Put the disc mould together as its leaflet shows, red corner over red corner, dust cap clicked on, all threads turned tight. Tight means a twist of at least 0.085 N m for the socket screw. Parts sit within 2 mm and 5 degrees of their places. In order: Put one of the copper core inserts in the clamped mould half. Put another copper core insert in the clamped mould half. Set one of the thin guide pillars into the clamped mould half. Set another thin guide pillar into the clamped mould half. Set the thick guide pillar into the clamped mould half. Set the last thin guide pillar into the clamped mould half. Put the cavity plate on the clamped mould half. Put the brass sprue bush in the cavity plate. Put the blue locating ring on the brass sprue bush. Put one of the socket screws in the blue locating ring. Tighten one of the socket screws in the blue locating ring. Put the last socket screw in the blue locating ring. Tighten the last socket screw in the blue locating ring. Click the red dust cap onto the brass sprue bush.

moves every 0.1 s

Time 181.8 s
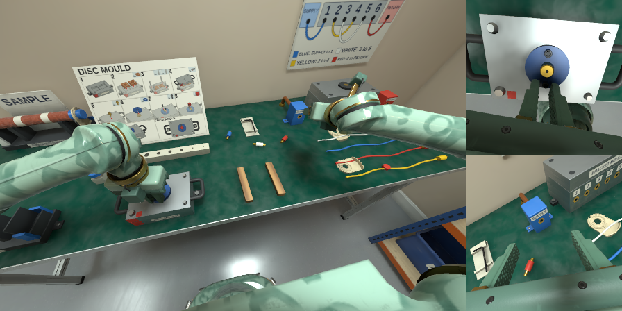C551 R574585365516557581598500480077e627550284 L448606297500600500599500513016e383561267 E488551

L503499501500446500500
L502499501500445500500
L502500501500454500484e500492503
L501500500500492500500
L499500498500533500500
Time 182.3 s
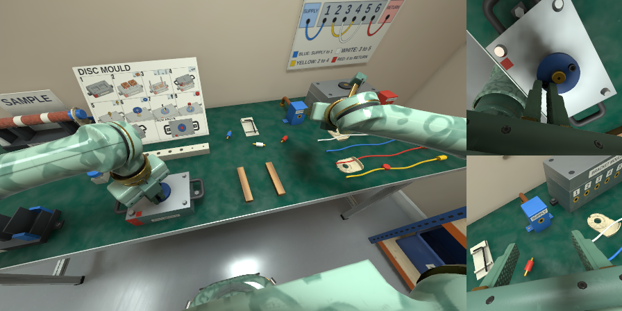C551 R574585365516557581598500480077e627550284 L449606298500600500560501580009e383556268 E488551

L498500498500551500500
L498500498500554500500
L497500498500554500500e501516495
L497500499500555499500
L497500499500554500500
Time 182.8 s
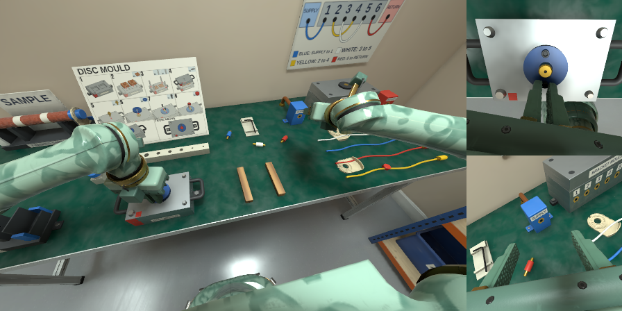C551 R574584365516557580598500481077e627550284 L447606297500600500599500487009e383563266 E488551

L497500500500550500500
L498500500500530500500
L499500499500507500510
L500500499500479500507
L502499499500456500500e498491503
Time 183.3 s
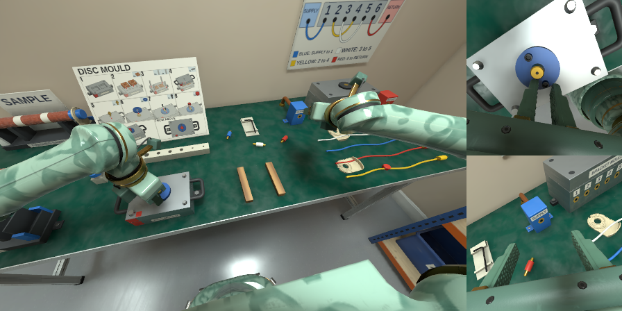C551 R574584365516557581598500481077e627550284 L447606297500600500589500454016e384565265 E488551

L503499499500447500500
L503499499500446500500
L502499500500446500500
L502499501500447500500
L503500502500446500500e501489505
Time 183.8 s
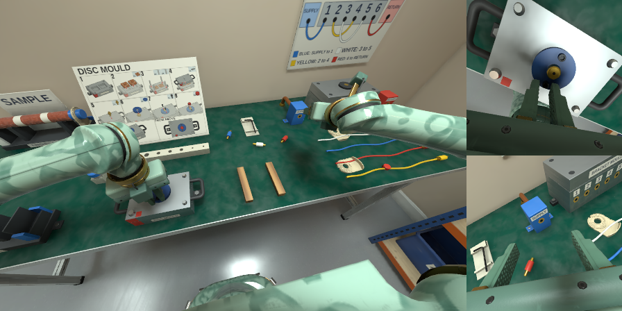C551 R574584365516557581598500480077e627550284 L448606297500600500585500552016e383558267 E488551

L503500501499454500484
L500499500500491500500
L498499498500533500500
L497499498500551500500
L497499498500553500500e501515495
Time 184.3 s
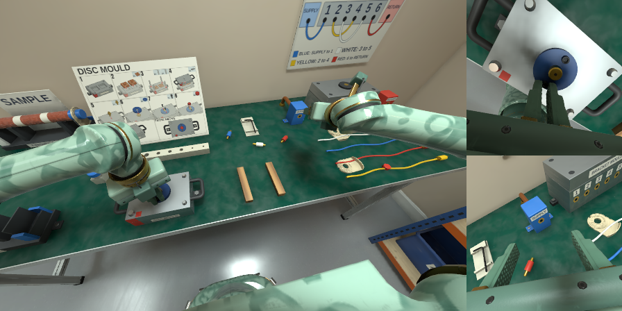C551 R574584365516557581598500481077e627550284 L448606297500600499588500547009e383558267 E488551

L497499499500554500500
L497499500501554500500
L497499500501554500500
L497499500500550500500
L498499500500532500500
